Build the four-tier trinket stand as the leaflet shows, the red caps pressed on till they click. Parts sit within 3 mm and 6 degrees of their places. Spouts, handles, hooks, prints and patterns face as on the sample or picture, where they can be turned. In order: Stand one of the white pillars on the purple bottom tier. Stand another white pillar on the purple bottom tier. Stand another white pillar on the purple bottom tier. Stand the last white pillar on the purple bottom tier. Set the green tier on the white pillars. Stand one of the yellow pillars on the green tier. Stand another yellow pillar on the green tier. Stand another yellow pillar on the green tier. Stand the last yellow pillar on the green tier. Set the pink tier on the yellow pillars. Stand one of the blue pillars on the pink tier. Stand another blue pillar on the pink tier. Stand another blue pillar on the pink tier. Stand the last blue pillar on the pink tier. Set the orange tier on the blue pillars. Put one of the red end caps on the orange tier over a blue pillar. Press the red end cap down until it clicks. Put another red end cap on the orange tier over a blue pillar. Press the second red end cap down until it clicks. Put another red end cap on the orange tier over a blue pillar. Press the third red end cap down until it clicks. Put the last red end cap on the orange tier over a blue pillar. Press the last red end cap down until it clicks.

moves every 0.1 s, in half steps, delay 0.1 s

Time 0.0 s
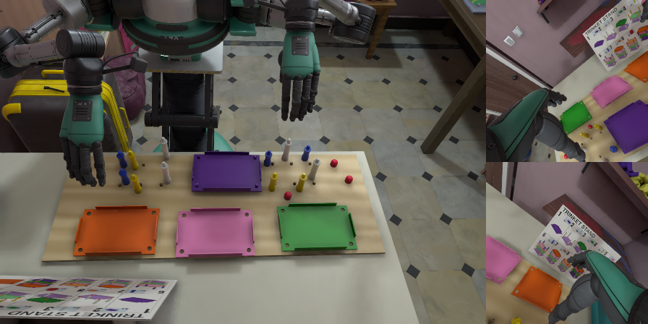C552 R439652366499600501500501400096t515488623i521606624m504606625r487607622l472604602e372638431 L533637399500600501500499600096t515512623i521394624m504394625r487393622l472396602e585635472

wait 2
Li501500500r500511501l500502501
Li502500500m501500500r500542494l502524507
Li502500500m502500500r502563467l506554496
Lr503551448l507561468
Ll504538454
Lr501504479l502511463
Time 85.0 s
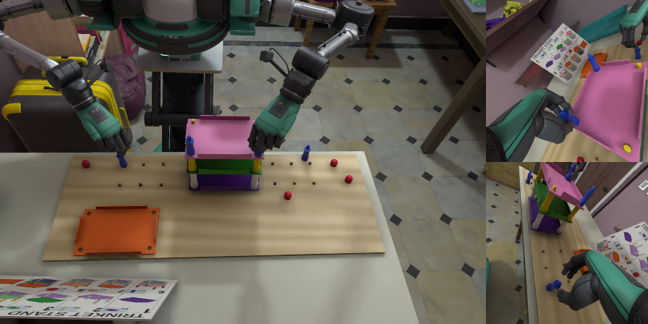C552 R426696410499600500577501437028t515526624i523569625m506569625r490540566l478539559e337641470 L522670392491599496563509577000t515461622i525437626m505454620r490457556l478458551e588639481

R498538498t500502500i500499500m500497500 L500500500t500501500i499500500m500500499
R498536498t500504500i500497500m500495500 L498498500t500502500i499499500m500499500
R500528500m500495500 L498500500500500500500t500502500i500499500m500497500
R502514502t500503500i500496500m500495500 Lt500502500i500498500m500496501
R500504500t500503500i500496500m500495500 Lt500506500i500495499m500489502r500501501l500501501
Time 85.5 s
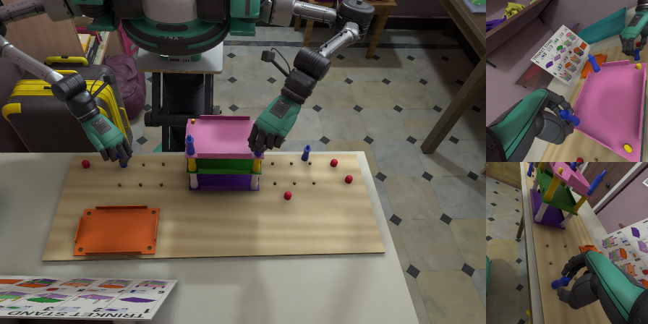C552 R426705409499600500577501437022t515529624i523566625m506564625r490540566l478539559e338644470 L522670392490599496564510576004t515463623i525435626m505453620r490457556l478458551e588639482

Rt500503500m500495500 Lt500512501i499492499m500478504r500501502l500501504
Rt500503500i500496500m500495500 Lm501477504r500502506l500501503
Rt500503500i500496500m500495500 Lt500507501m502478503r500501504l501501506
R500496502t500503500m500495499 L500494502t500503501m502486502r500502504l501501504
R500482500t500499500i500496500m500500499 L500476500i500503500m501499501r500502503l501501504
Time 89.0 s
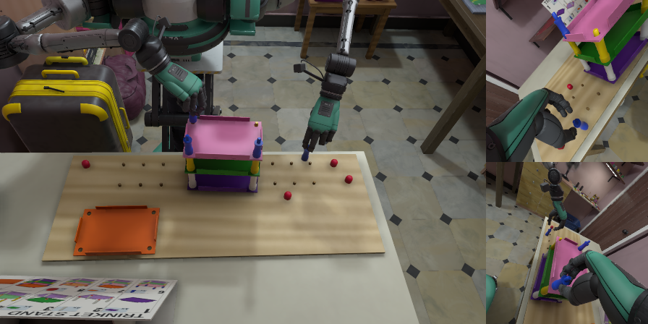C552 R479664416503600499594497467007t516535624i525560625m506554625r490543556l478541551e371632431 L561696420499600501534499594028t515475624i524432625m507432625r490460566l479461560e584618519

R500516502t501521491i497487495m500491495
R498518502t501524490i497486494m499490495
R498520500t501525490i497485494m499489495
R498522500
R498524500t502522490i496482493m500493496
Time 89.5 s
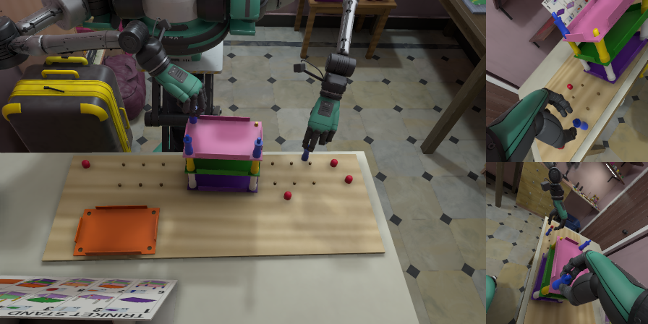C552 R478666416503600499594496467004t516538623i525561625m505552624r490543556l478541551e371632432 L561696420499600501534499594028t515475624i524432625m507432625r490460566l479461560e584618519

R498526500t502519492i495479492m500498499
R498528498t502520491i496483494m500495497
R496530497
R496532497
R498530498
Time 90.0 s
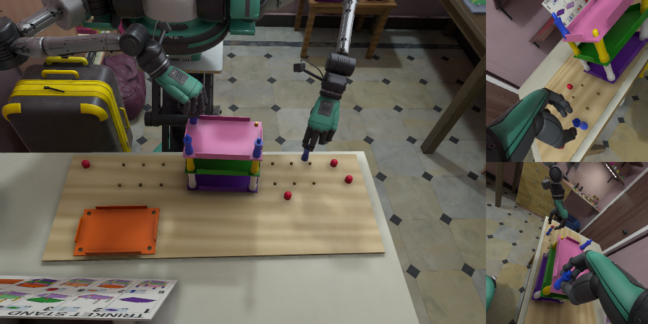C552 R478668416504600499594496467000t515541622i526564626m505547621r490543556l478541551e370634432 L561696420499600501534499594028t515475624i524432625m507432625r490460566l479461560e584618519

R498530500
hold
R500522500
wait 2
R500510498t501510497i497491498m500498499
R500500500t500499500i500499500m500499500
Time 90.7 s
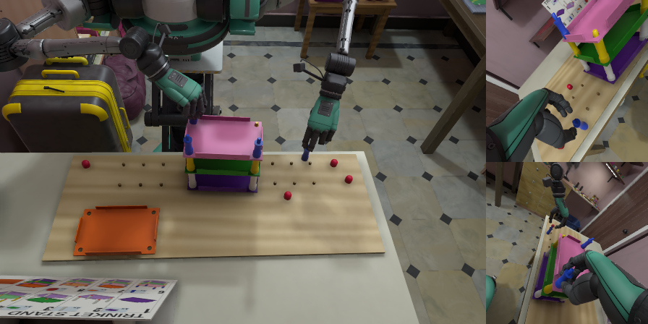C552 R478669416504600499594496467000t515542621i526564626m506547621r490543556l478541551e370634432 L561696420499600501534499594028t515475624i524432625m507432625r490460566l479461560e584618519

R500500500i500501500m500501500
R500500500t500499500i500501500m500502500
R500500498t500499500i500502500m500503500
R503500496t499498499i500502499m500504500
R503498494t499490501i499506499m500511502r500498504l500500502
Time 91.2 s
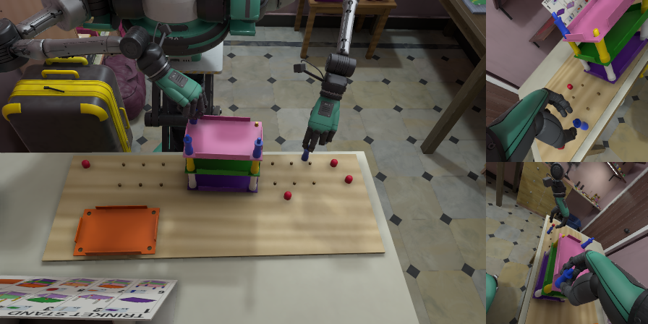C552 R478669416503600500595497467003t516539622i527567627m506548621r490543556l478541551e370634432 L561696420499600501534499594028t515475624i524432625m507432625r490460566l479461560e584618519

R505496497499500504500t499486502i498504499m500513503r500499503l500499503
R508492503495500515500t500489502i498501499m501515503r500498507l501498506
R511490508491498525500t500501502i498495500m501501503r500499508l501498507
R510486510492498519500m501498501
R509486508t500506500i499496500
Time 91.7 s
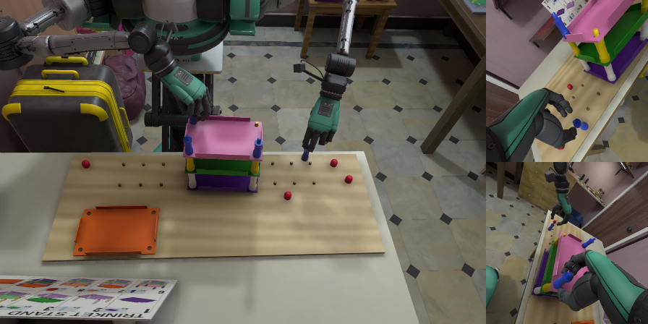C552 R479668416493600497595506468025t515527624i525569625m506564625r490541563l478539557e376630429 L561696420499600501534499594028t515475624i524432625m507432625r490460566l479461560e584618519

R503492505500500502500t500506500i500495500m500494500
Rt500505500i500495500
Rt500499500i500495500m499500500
Ri500495500
Rt500499499i500495500m500501499
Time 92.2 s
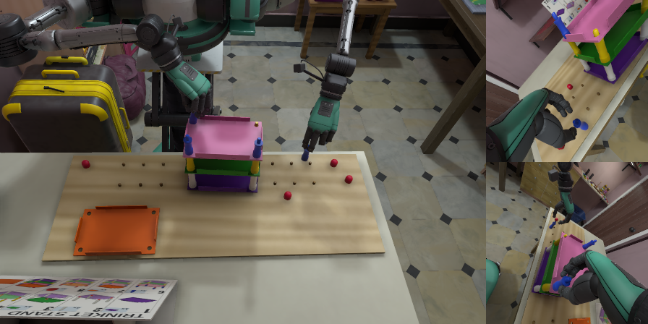C552 R480666417489599495594509468013t515532625i524562625m507559626r490541566l478539560e379627428 L561696420499600501534499594028t515475624i524432625m507432625r490460566l479461560e584618519

Ri500495500
Rt500501500i500498500m500499500
Rt501507499i499498499m500497499r500500499
Rt501509498i499497498m500496498r500500497l501500497
Rt501509497i499496498m500496498
Rt501511497i499494498m499495498r500500497
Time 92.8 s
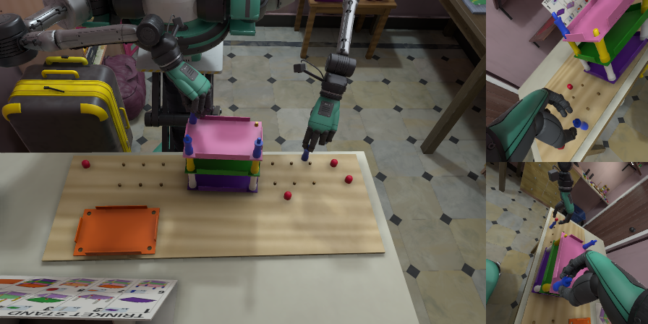C552 R480666417489599495594509468011t515533624i524558625m506559625r490541565l479539559e379628428 L561696420499600501534499594028t515475624i524432625m507432625r490460566l479461560e584618519

R496500499501500496500t502516495i498491497m499492497r500500497l501500497
R494502499503500492500t502517495
R492504499504500491500t502517494m500492496r500500497
R492508497504500491500t502518494i498490497m500491496r500501497l500500498
R492510497504500491500t502520493i498489496m500490496l500500498
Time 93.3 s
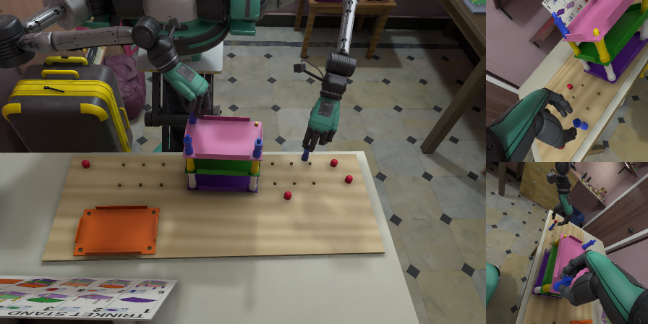C552 R480666417494600497595505468008t515534624i524558625m506558625r490540561l479539555e376629429 L561696420499600501534499594028t515475624i524432625m507432625r490460566l479461560e584618519

R492512497503500492500t502522492i497487495m499489495r500501497l500501498
R492514497t503523491m499488495
R494518499m499488494r500501498l500501499
R498520500l500501499
R498524500
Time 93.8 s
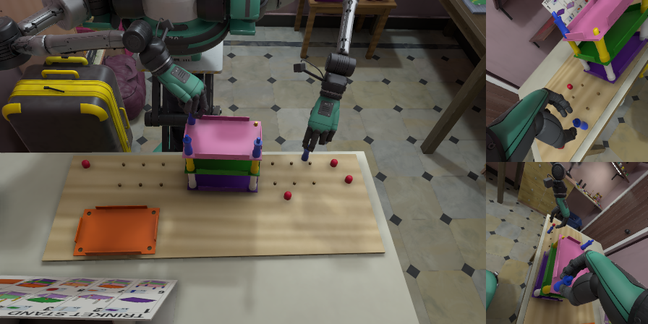C552 R479666416500600498595500468007t514535624i523557625m505558625r490542557l479540552e372632431 L561696420499600501534499594028t515475624i524432625m507432625r490460566l479461560e584618519

R496526499
R496528499
R496528497
R496526497504500503500
hold
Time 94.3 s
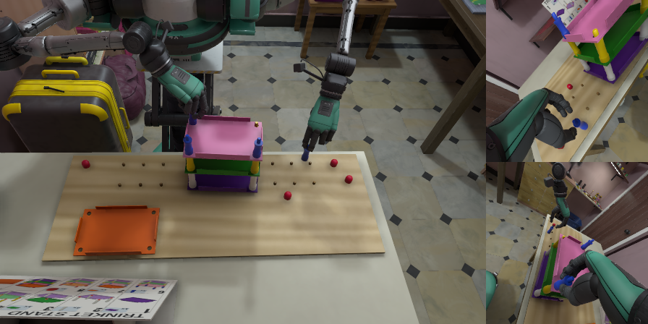C552 R479668417500600498595499468007t515536623i523557625m505558624r490542557l478541551e372633431 L561696420499600501534499594028t515475624i524432625m507432625r490460566l479461560e584618519

hold
R496520499502500500500t502521492i498489496m501489496r500501499l500501500 L498510500
R496520499500500498500t502515495i499492497m501492497 L498520500
R496510499t500505498i499497499m500497499r499500500 L498532498
R498500502t500499500i499500500m499500500r500499500l500499500 L500538498t500497500i500503500m500503500
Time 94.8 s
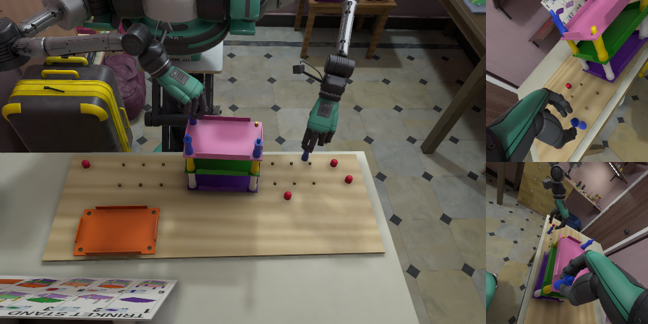C552 R478668416502600498595498468007t515536624i524557625m505558625r490543556l478542551e371633431 L560698420499600501534499594028t515475624i524432625m507432625r490460566l479461560e584618518

R498498500t500499500i499501500m499501500 L500540498t500495500i500505500m500505500
Rt500499500i500502500m500502500 L500532500t500495500i500505500
Rt500498500i500502500m500502500 L498518502t500495500i500505500m500505500
Rt500494500i500507500m500506500r500500502l501500501 Lt500496500i500505500m500505500
Rt500493501i500510500m501509500r500500504l501498503 L500500500t500496500i500505500m500505500
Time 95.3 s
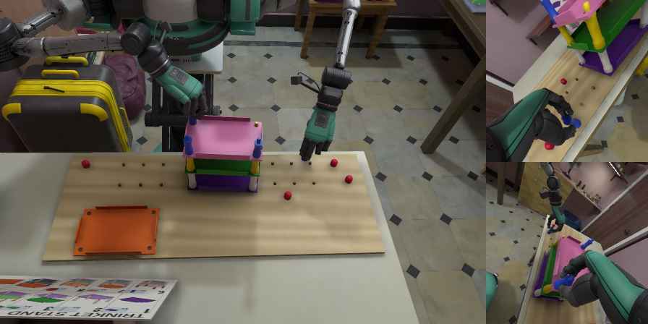C552 R478667416501600499595498468013t515533624i524560626m504561625r490542556l478541551e371633431 L560707420498600501534499594017t515469624i524437625m507437625r490460566l479461560e586620514

Ri500509499r500499503l501499505 Lt500496500i500505500m500505500
Rt500497500i500503499m502503500r500499506l500499503 Lt500501500i500506500m499500500
R502496500t500498500i500499500m501500500l500500502 L500496500t500498499i500501499m500502499
R502478500500502500500r500499505l500500502 L500482500t501490497i499503498m500504498r500500499l500500499
R500456500r500500502 L498462500500504500500t502484495i498504498m500507497r500500497l501500497
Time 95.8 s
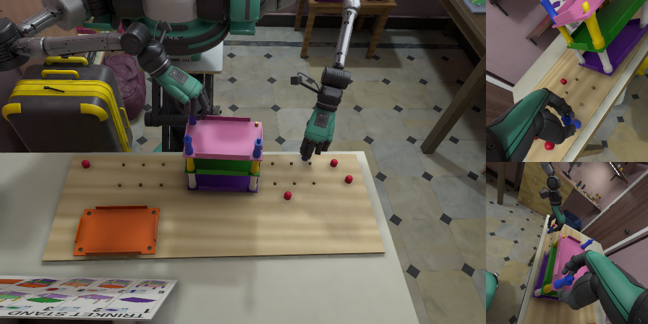C552 R478667416501600499595498468028t515526624i524569625m506569625r490541563l478539555e371633431 L560707420499600501534499594012t515469625i524443626m506441626r490460566l479461560e586620515

R498440498500510502500r500500502e506462499 L492440501500514500500t501486496
R495438493501518504500t500503500i500498500m500498500l501500503e510454500 L480422500500524500500i499506498r500500497
R484448475501522504500t500504500i500496500m500496500 L458416498500528500500m499507497r500500497l501500497
R472470454503524505500t500502500i500499500m500498500 L440418495500532500500t501486495i499507497m499508496
R461504434503528505500t500505499i500498500m500498500l500500499 L428422493500532500500t501484495i498508497m499509496r500500497
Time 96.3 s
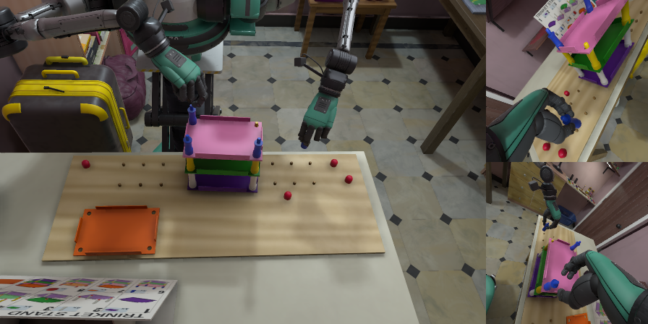C552 R477653414499600499591501458024t515527624i524566625m506567625r490540566l479539559e373624431 L556690420499600501547500588009t515466624i524443625m506441625r491460562l479461556e584619519

R454532418503532505500t500501500m500498500l499500500 L424424492500532502500t501483494r499500497l500500498e512526468
R451548414503534507500t500503499i500498499l500500499 L422426492502532502500l500500498
R451554416505534507500t501508498i499495499m500496499r500500497l500500498 L422426492500532500500r500499497
R452554418505534505500t500501500i500499500m500499500r499500500l501500500 L424428492500532500500r500499498l500499498
R450556418503536505500t500503500i500498500m500499500r500500499l501500500 L428434493502530502500
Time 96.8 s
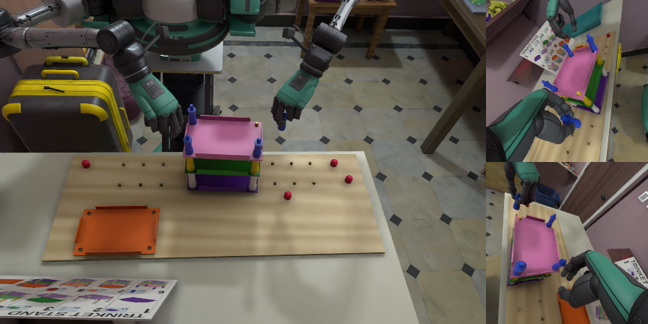C552 R465661394494600504574507433016t515532623i523563625m506563625r490540565l479539558e370627433 L536670418500600501572500570009t515466624i524443625m506442625r490460558l479461553e588625509

R450556418503536505500t499495502i501502501m500502501r500500502l500500502 L436452494502526502500
R452554418505534505500t500496501l500500501 L448478494500520502500t501486496i499507498m500508497r500499499l500499499
R452554418505534505500 L468506496500514500500t501489496i499506498m500506497
R452554418505534505500 L486524499500510500500t501489497r500499499
R453554416504534503500 L496520501r499498499l500499500
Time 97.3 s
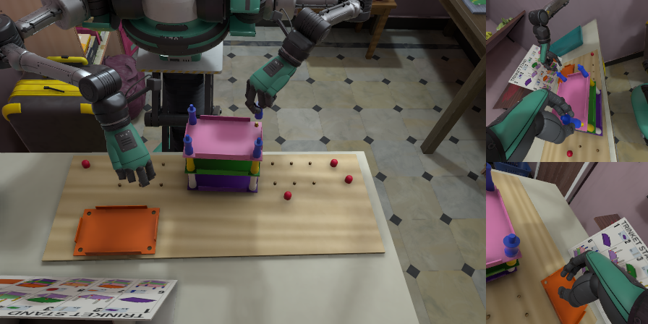C552 R451676372493599512548514414019t515530624i524563626m506564625r490540566l479539559e371632432 L521660416500600501585500552009t515466624i524443625m506441625r490458556l478459551e590632493

R452554418504534503500 Li499505498
R450554418506534503500
R452556418506534501500
R457562425504534501500
R465568439504532501500
